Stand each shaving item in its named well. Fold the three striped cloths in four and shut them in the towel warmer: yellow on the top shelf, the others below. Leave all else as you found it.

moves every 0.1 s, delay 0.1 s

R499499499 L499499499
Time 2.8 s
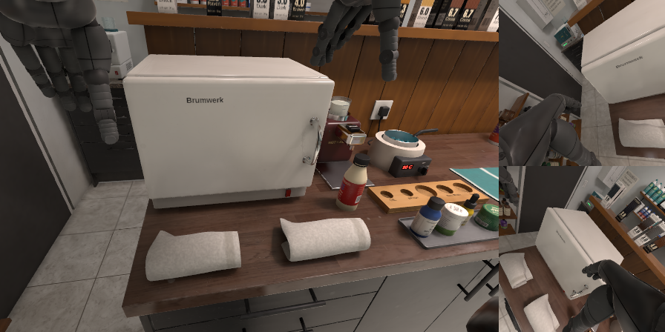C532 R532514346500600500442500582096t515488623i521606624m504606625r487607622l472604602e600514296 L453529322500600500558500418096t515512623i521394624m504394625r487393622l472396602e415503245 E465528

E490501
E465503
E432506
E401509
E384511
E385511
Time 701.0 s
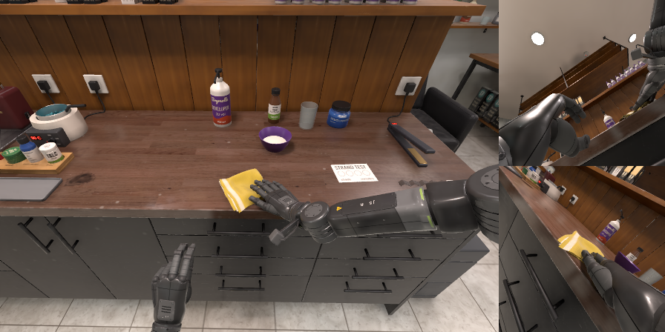C539 R511647371481593531451464580030t556604574i527644597m504654601r482645597l460623585e590566309 L460637330512512599498599488030t511472624i521425626m504427626r490457556l478458551e389613270 E500539

R500501501499493500500i500499501
R500501501499494499500m501497503
R500501501500494499500m501497504
R499500501500493499500
R499500501499493500500
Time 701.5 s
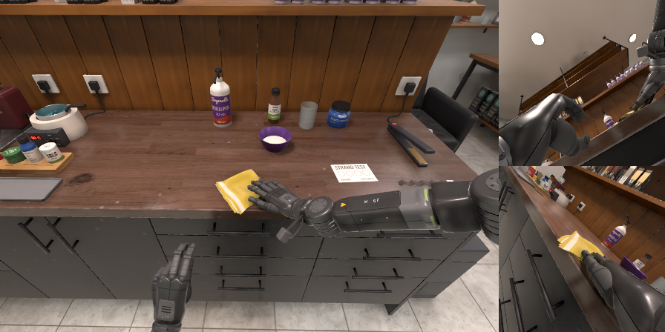C539 R511648371478593529443464574030t556604574i527643597m504654601r482645598l460623585e591566308 L460637330512512599498599488030t511472624i521425626m504427626r490457556l478458551e389613270 E500539

R499500502499493500500
R499501501499494500500i500499501
R499501501499494499500
R498500501499493499500m501497504
R498500501499493499500
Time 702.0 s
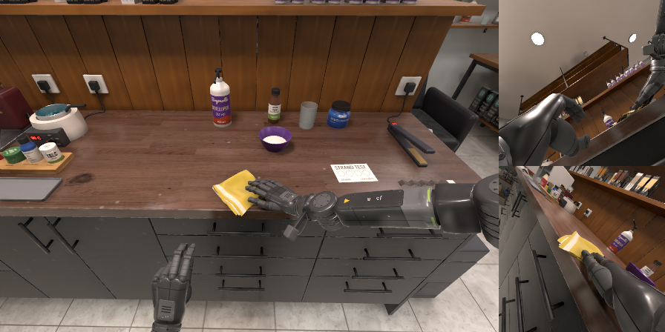C539 R510647372475593526435464567030t556604574i527643597m504653602r482645598l460623585e592568308 L460637330512512599498599488030t511472624i521425626m504427626r490457556l478458551e389613270 E500539

R498501502499493500500
R498501502499494500500
R499501502500494499500i500500501
R498500501500493499500
R497500501499493499500
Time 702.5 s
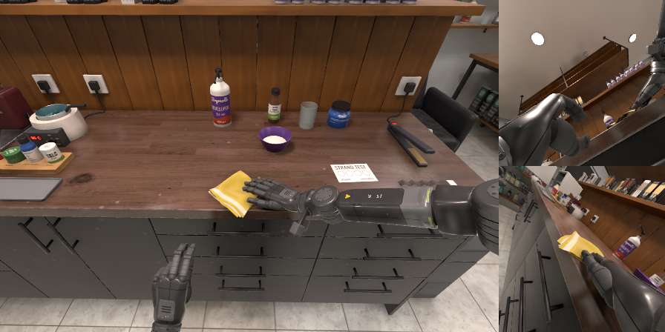C539 R509647373472593523428464559030t556604574i527644597m504654602r482645598l460623585e592570307 L460637330512512599498599488030t511472624i521425626m504427626r490457556l478458551e389613270 E500539

R497500502499493499500i500501499
R497501502499494499500
R497501502499494500500i500501498
R497501501499493500500
R497501501500493499500
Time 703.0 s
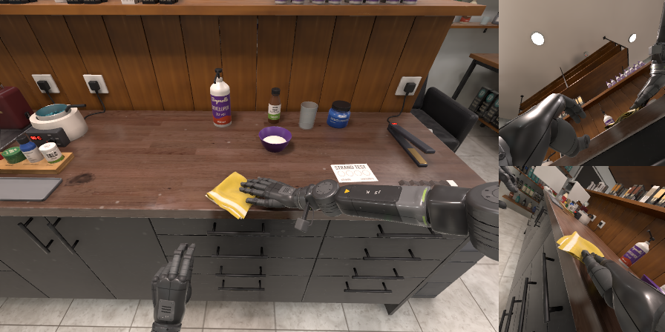C539 R508647374469593519422464551030t556604574i527644597m504654602r482645598l460623585e591573307 L460637330512512599498599488030t511472624i521425626m504427626r490457556l478458551e389613270 E500539

R496500501500494499500i501501498
R496501502500494499500
R497501502499493499500i501501497
R496501502499493499500i501501497
R496501501499493499500i501502495
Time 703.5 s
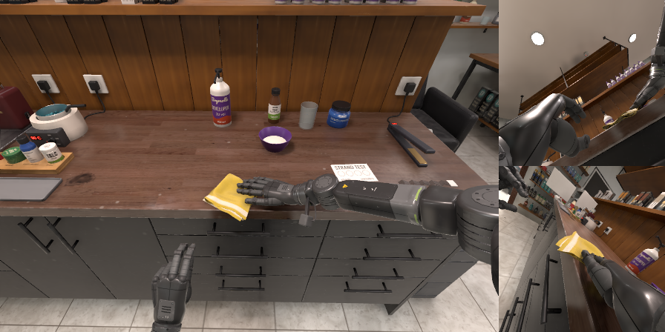C539 R507647375467593516416464541029t556604574i527643598m504653602r482645598l460623585e589575308 L460637330512512599498599488030t511472624i521425626m504427626r490457556l478458551e389613270 E500539

R496500501500493499500i501503494m501497503
R496500502500494499500i500503494
R495501502500494499500i499500501
R495501502500493499500i499499503
R495500501500493499500i500497504
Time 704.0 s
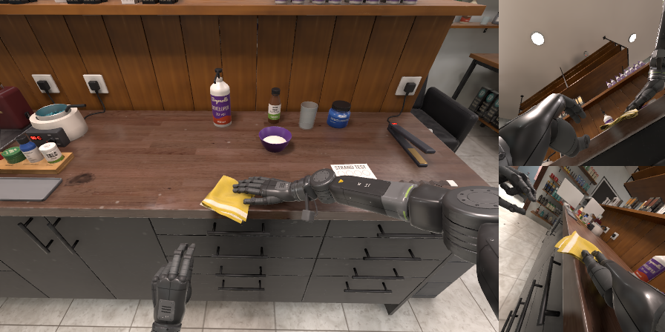C539 R505648376466593512412464532031t556604574i527646593m505654602r482645598l460623585e585577309 L460637330512512599498599488030t511472624i521425626m504427626r490457556l478458551e389613270 E500539

R495500501499494499500
R496500501499495499500i500499501
R496500501500495499500
R497501500500496499500
R498501500m500496503
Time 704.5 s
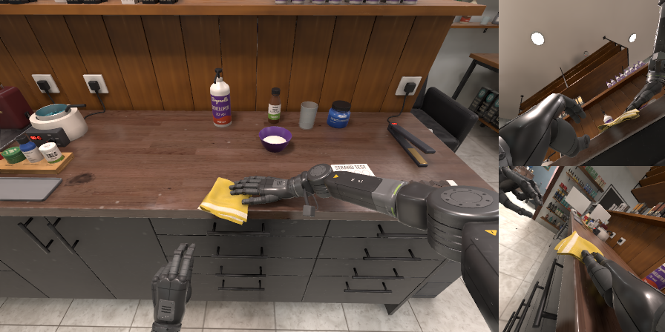C539 R503647377465593509410464523030t556604574i527644596m505653602r482645598l460623585e580579311 L460637330512512599498599488030t511472624i521425626m504427626r490457556l478458551e389613270 E500539

R498500500500499499500
Rm500496504
hold
R500500499m500496505
Rm500497504
Rm501497504 Lt501496500i500487500m500491500
Lm501489501
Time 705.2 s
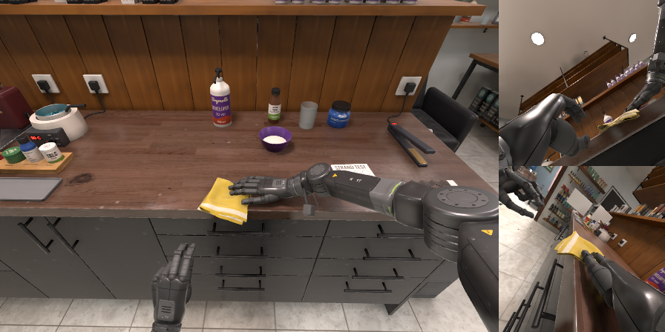C539 R503647377465593509409464522030t556604574i527644596m504653602r482645598l460623585e579579311 L460637330512512599498599488030t511472624i521425626m504427626r490457556l478458551e389613270 E500539

Li500487500m501489501
Lt500499500i500491500m500489500
Li500493500m500490499
Li500495500m500490499
Lm500494499
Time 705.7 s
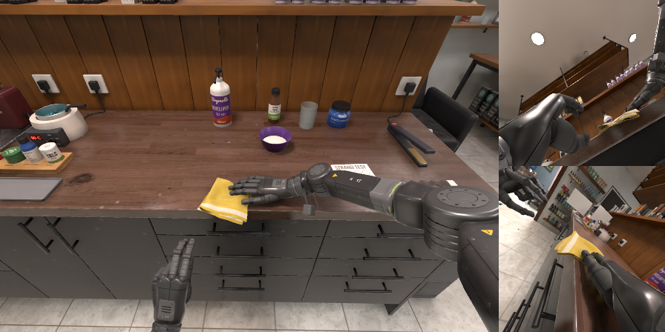C539 R503647377465593509409464522030t556604574i527644596m504653602r482645598l460623585e579579311 L460637330512512599498599488044t512468624i521407626m504410626r490457556l478458551e389613270 E500539

hold
hold
hold
L502499503500501500500
L505500506500502500500
Rm501496504 L507500510500502500500
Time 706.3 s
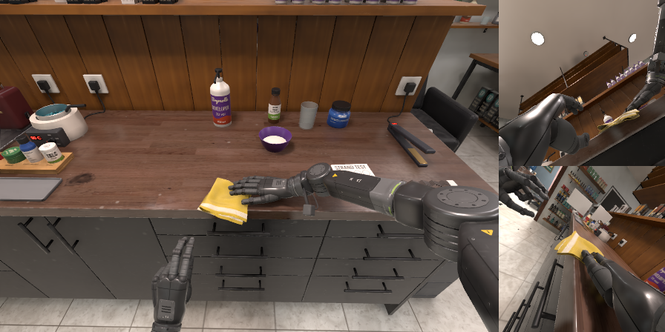C539 R503647377465593509409464522030t556604574i527644596m504653602r482645598l460623585e579579311 L460637330512512598498599488049t512468624i521404626m504404625r490457556l478458551e389613270 E500539

L509500512500503500500
L510499514500503500500
L511500516500504500500
L512500516500504500500
L512500516500504500500
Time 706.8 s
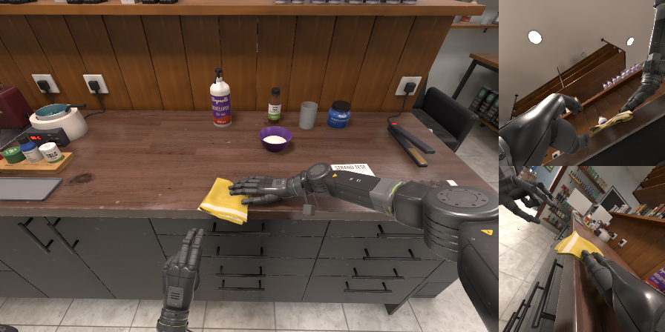C539 R503647377465593509409464522030t556604574i527644596m504653602r482645598l460623585e579579311 L465638337517512598498599488049t512468624i521404626m504404625r490457556l478458551e392613274 E500539

L513500516500504500500
Rm500497505 L512500517500503500500e511499513
L511499517500502500500
L510498518500502500500
Rm500497503 L508499518
